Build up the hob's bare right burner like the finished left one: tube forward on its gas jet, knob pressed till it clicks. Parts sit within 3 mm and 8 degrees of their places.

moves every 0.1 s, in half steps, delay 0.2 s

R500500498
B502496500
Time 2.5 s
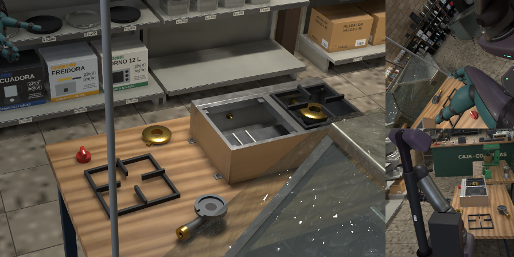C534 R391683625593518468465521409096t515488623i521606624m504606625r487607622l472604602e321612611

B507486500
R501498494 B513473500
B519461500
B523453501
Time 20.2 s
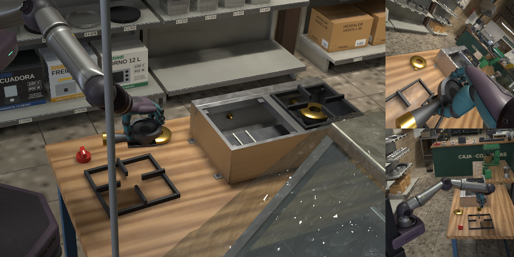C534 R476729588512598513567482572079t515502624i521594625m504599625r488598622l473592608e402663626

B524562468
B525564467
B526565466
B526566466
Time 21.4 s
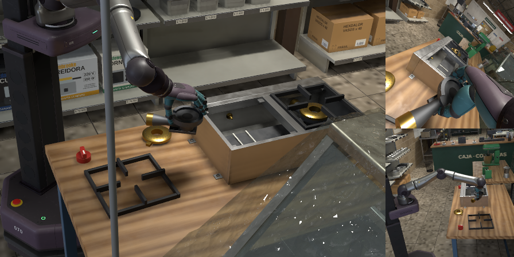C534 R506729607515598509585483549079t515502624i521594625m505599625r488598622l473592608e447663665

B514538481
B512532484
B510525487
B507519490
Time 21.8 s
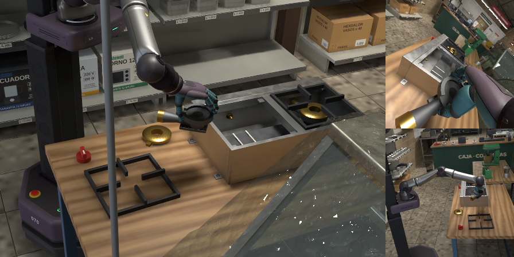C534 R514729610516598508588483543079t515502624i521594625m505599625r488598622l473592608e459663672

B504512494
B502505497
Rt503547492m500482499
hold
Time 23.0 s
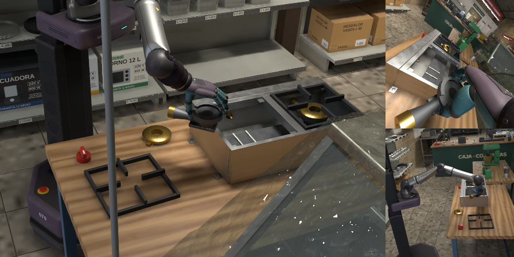C534 R522729612516599505594483530079t517502624i521594625m504599625r488597622l473592608e468659679

R571492536494546504500
R569492536494546504500
R570490534494546504500
R572492535494546504500
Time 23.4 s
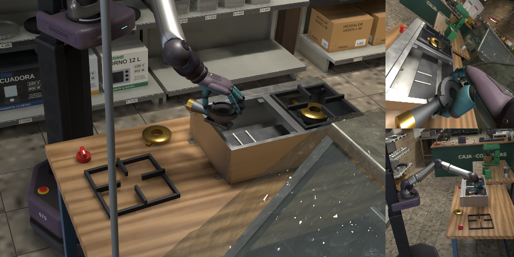C534 R535729618514599498599486505079t516502624i521594625m504599625r488597622l473592608e476652692

R572490535494546504500
R572492535495546504500
R572496535495546504500
R569506533495544504500
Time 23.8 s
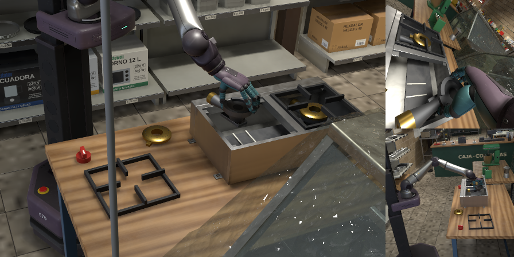C534 R547729623511599492597488478079t516502624i521594625m504599625r488597622l473592608e483649705

R560528528495538502500t499547491r501492501
R545550521495530502500
R527572514
R511580505497508501500
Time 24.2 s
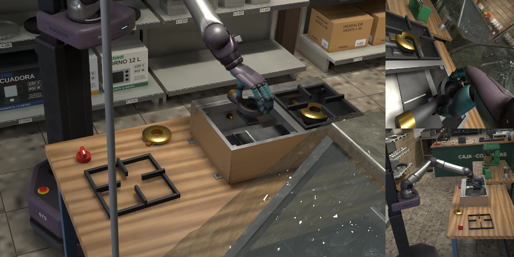C534 R559733628507599488589489455079t516502624i521594625m504599625r488597622l473592608e491653717

R501576503
R496564500
R497538501
hold
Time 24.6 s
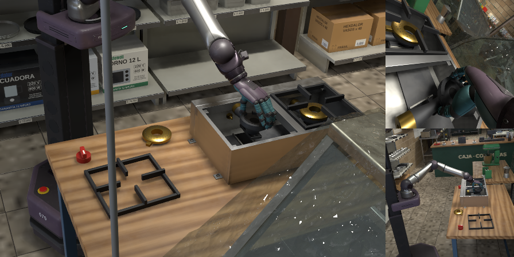C534 R561747629505599486586488450079t516502624i521594625m504599625r488597622l473592608e494662718

R497498501
hold
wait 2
R496492500502500501500
R494492499
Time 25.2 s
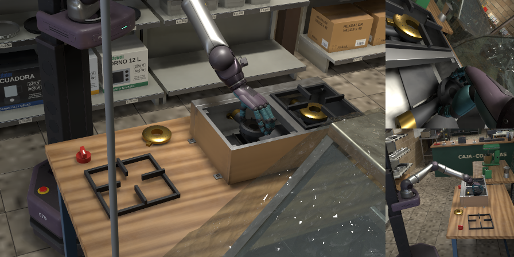C534 R561751629506599486586488451079t516502624i521594625m504599625r488597622l473592608e495664717

R492492498
hold
hold
hold
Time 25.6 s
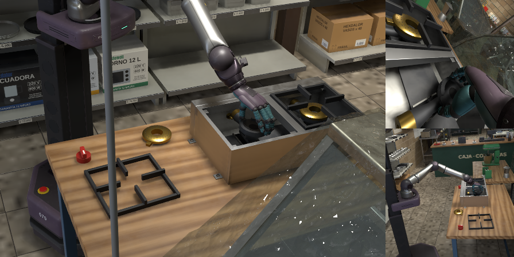C534 R561751629505599487586489451079t516502624i521594625m504599625r488597622l473592608e495664717

R495504504498496504500
R495514506495492506500t498547491m502482499
R495520509
R496516507
R498508508
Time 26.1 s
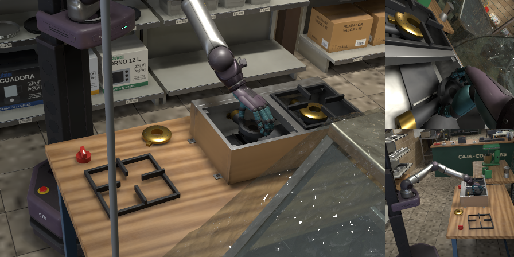C534 R561753629504599486587489452079t515502624i521594625m504599625r488597622l473592608e495665717

R501502507
R497500505503500495500
R493500501505500491500
R487500498507500486500t501547492i499472499r501492501
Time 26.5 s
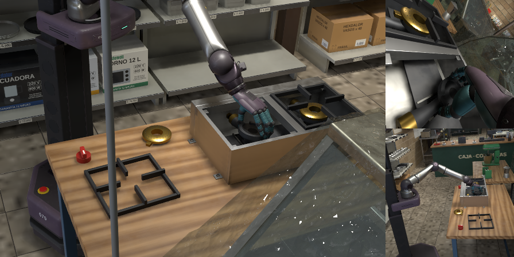C534 R561756630503599484588490454079t514502624i521594625m504599625r488598622l473592608e495666717

R486498497507500486500
R487496498505500489500
R491494500
hold
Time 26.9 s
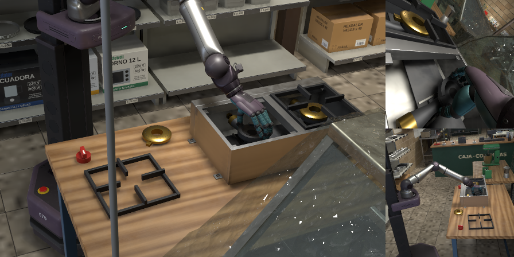C534 R560757630510599487587485453079t514502624i521593625m505599625r488598622l473592608e494665714

Rt502547492r501493500
hold
hold
R494494508t503547492m500482499r501492501
R490494515
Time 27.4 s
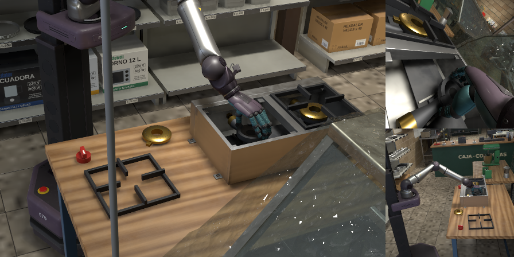C534 R560757630513599489587483453079t514502624i521593625m505599625r488598622l473592608e493664713

R487492520
R485492524
R485492521
R485492520
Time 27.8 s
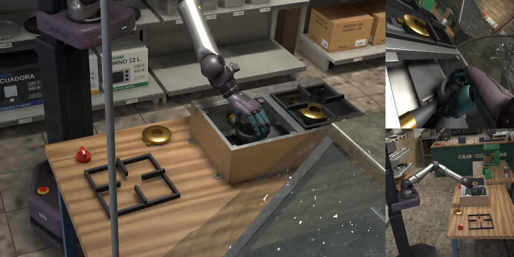C534 R559757632513599489587483453079t515502624i521593625m504599625r488597622l473592608e493663714

hold
hold
hold
hold
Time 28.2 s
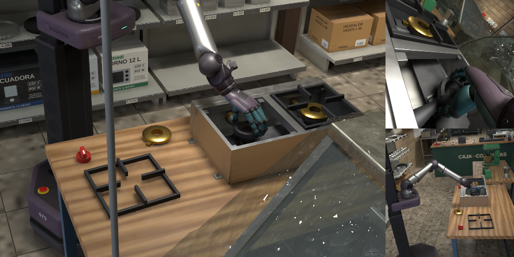C534 R557757635513599488587483453079t515502624i521593625m504599625r488598622l473592608e493660716

R496498503t501536496i498479500m501487500r500494500
R497498501t500512500i499493500m500495500r500498500
Rt500499500i500501500m500501500r500501500l500501500
Rt500497500i500503500m500503500r501503500l500503499
R496498500t500496500i500505500m500505500r501505500l500505498
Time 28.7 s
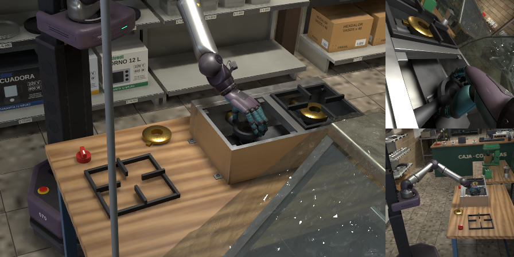C534 R557757635513599488587483453080t515501624i521594625m504599625r487598622l473592608e493660716

Rt501485497i500509499m500507500r500507500l500510495
Ri500506500m500505500r500506500
Rt500492499i500506499m500502500l499507496
Rt500500501r500501500
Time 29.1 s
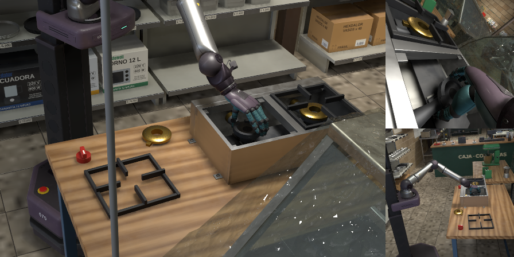C534 R557757635512599489587484453096t515491623i521602625m503606625r488605622l473599605e493660716

Ri500501500
R497494501
R497472501
R497444501
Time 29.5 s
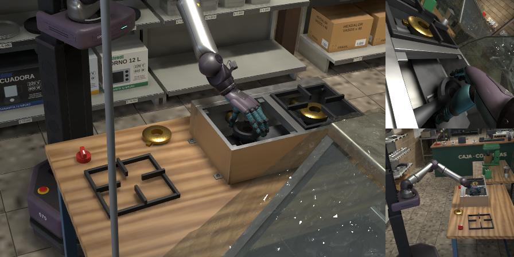C534 R557757635512599489587484453096t515487623i521606624m503607625r488607622l473601604e493661716

R497408501
R496386500500498500500t500507501i500490501m501493500r500493500l500493503
R489380503499494502500t500512501i500485501m501488500r500488500l500489505
R478390507496488503500t500515501i500486500m500488500r500488500l500488504
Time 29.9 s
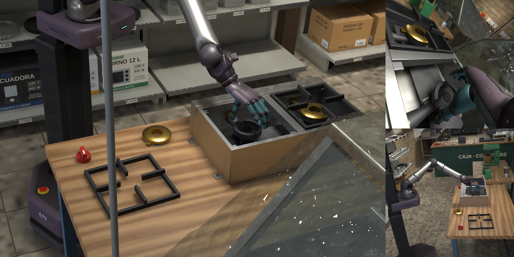C534 R557747635512599489587484453096t515488623i521605624m504606625r488607622l473601604e492656718

R466420514493476505500t500513500i500489500m500488500r500489500l499487501
R451448517490466506500t499513500i500488500m500488500r500488500
R442468522488460510500t499513500i500489500m500488500r500488500l500497500
R439476523488456510500t500505500i500495500m500489500r500489500l500499500
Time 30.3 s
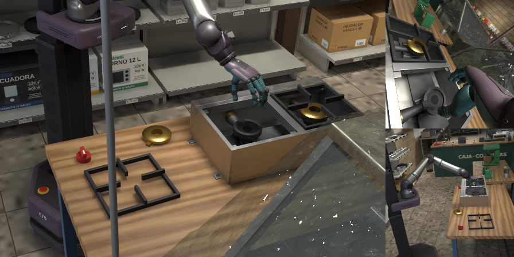C534 R554730637512598487591484462069t515505624i521587625m504591625r488591622l473582609e488645721

R438478524488456510500t500503500i500497500m500495500r500495500
R438482524488456510500t500498500i500499500m500499500r500497500
R437484526487456512500t501511499i500493499m500498499
R435486525487456512500t500503500i500499500m500498500
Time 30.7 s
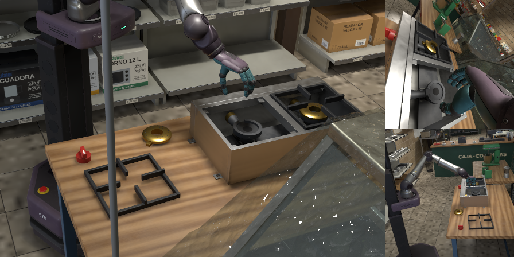C534 R544726640510598482598488487051t515513624i521578625m504579625r488579622l472580609e482637721

R436488524487456512500t501512498i500494499m500495499
R436492524487454512500t500497500i500503500m500499500
R438494524488454510500
R437498526488456510500i500504501
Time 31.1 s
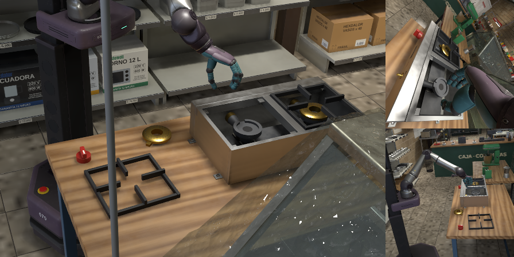C534 R534724644509597477599494513038t516522623i521573625m504576625r488578622l472580609e478631721

R437500526488456510500
R435504525487456512500
R436506524487456512500
R436508524487456512500
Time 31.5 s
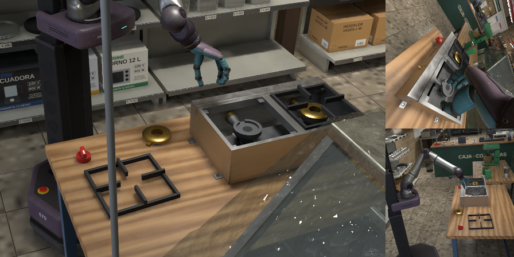C534 R523724649510595472592502539046t515516624i521577626m504577625r488578622l472580609e474628721

R436510524487456512500
R438514524487456512500
R437518526487456512500
R437520526488456510500
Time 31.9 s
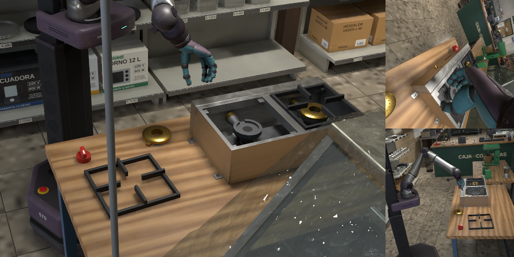C534 R513725653512594467578512561046t515516624i521577626m504577625r488578622l472580609e471625722

R435522525488454510500
R436524524487456512500
R436528524487456512500
R438532524487456512500
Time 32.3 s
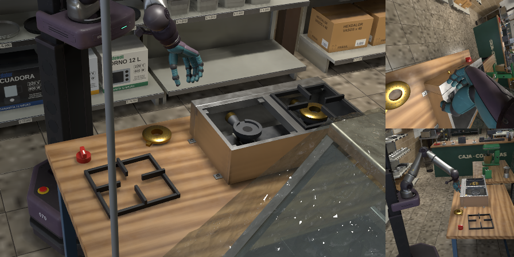C534 R503729657515592463559521578046t515516624i521577626m504577625r488578622l472580609e470623722

R435534525487456512500
R436536524487456512500e507504504
R436538524487456512500
R436542524487456512500
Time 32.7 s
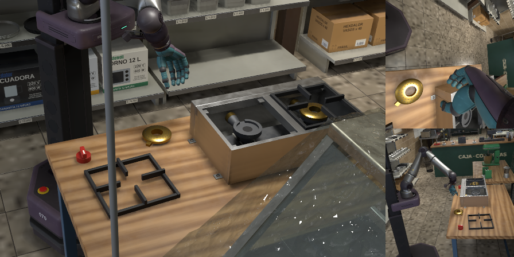C534 R493735661519590461535531588046t515516624i521577626m504577625r488578622l472580609e469622722

R435544525487456512500
R439546523490456511500
R450550515497460514500
R466556501506468519500
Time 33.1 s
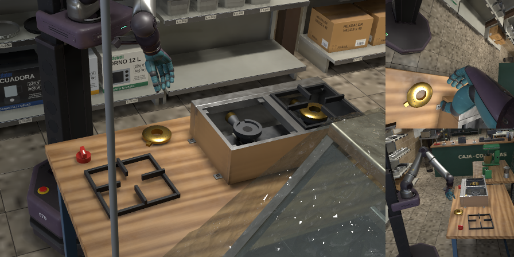C534 R482742665524588460509539591046t515516624i521577626m504577625r488578622l472580609e470623723

R489564483518480523500
R507568470527488527500
R517570462533496528500
R523568460535500529500
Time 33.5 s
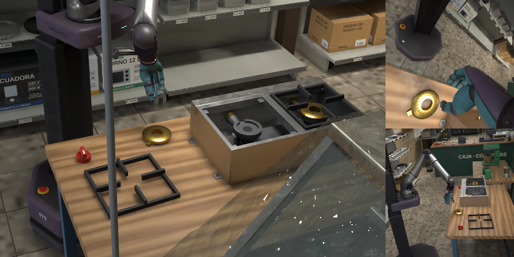C534 R478752665521592468489535593046t515516624i521577626m504577625r488578622l472580609e475629719

R520558465531502527500
R516546472523502521500
R510526485514502512500
R504512493
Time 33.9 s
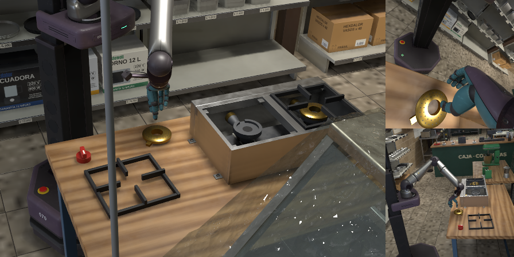C534 R481763659505599487484514598046t515516624i521577626m504577625r488578622l472580609e484648706

hold
hold
hold
hold
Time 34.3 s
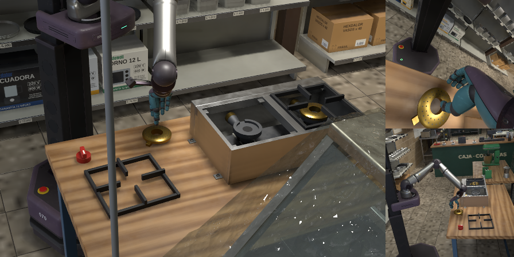C534 R482766658501600491484509598046t515516624i521577626m504577625r488578622l472580609e485655702

hold
R500498500
hold
R502500501
R500500500
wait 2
R497500501
R497510501
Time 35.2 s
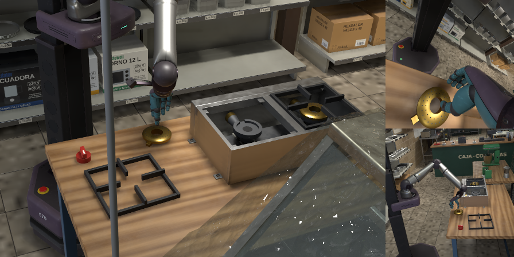C534 R482766658501600491484509598046t515516624i521577626m504577625r488578622l472580609e485655702

R499520502
R499532502
R497538501
R497540501
R497538501
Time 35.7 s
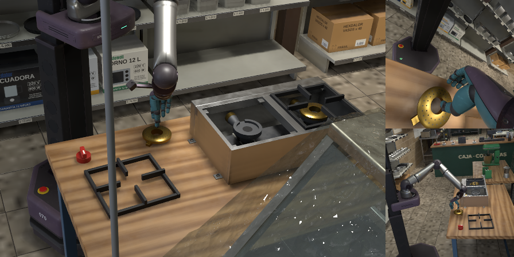C534 R482769658501600491484509598046t515516624i521577626m504577625r488578622l472580609e485657701

R499526502
hold
hold
R497500501t500505501i500495500m500496501r500495500l500495500
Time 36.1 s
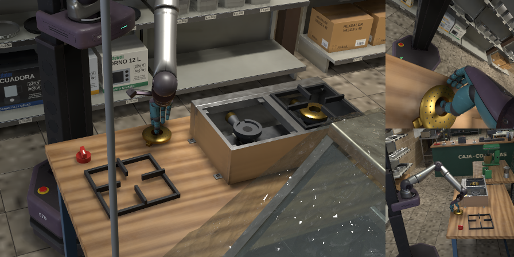C534 R482775658501600491484509598046t515516624i521577626m504577625r488578622l472580609e486661700

hold
Rt500505500i500494500m500495500r500495500l500495500
Rt500505500i500494500m500494500r500495500l500495500
Rt500505500i500494500m500494500r500495500l500495500
